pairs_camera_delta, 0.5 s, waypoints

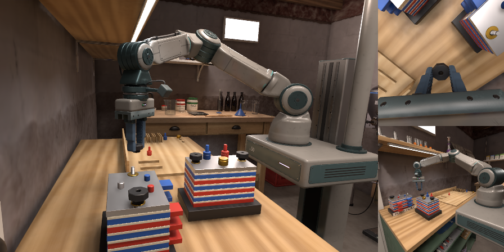R -139 50 628, -3 99 17, -36 14 -92, 30. Base. Camera 1180, 4 -98 -17

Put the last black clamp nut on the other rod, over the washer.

position x=+30 y=+3 z=-96 rotation rx=+1.1 ry=-30.0 rz=-4.9 grip=-12
